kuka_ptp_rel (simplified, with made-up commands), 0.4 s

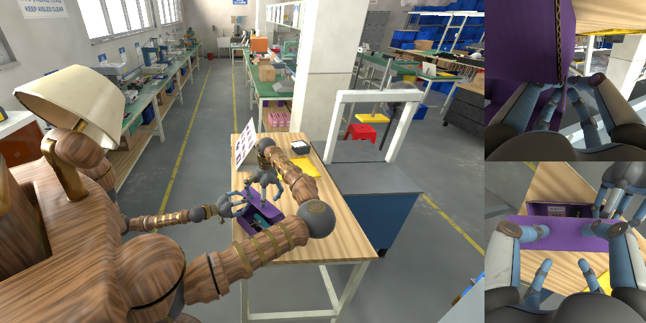R joints 23 98 -89 91 98 -91 27, 703 -13 249, 0 0 -100, 76 65 0, 91, tips 0 -55 178, 56 0 178, 0 55 179, -56 0 179. L joints 86 34 -117 124 -28 -33 11, 712 115 133, 95 -29 -5, 17 68 -71, 18, tips 0 19 179, 17 -1 178, 1 -18 178, -17 1 178. Torso joints 283. Base. Camera 37 -582 1019, 57 62 -54, 73 -68 0

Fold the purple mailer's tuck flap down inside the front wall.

R: PTP_REL {A1 -0.01, A2 0.00, A3 0.02, A4 -0.08, A5 0.01, A6 -0.03, A7 -0.06}
R: GRIP(91.2)
R: SET_index({index_x -0.5, index_y 0.7, index_z 0.9})
L: PTP_REL {A1 -0.07, A2 0.01, A3 0.05, A4 -0.02, A5 0.05, A6 -0.03, A7 -0.02}
L: GRIP(37.3)
L: SET_thumb({thumb_x 0.0, thumb_y 2.2, thumb_z 0.0})
L: SET_index({index_x 7.4, index_y 0.9, index_z 0.3})
L: SET_middle({middle_x 0.0, middle_y -1.8, middle_z 0.2})
L: SET_ring({ring_x -3.3, ring_y -0.5, ring_z 0.2})
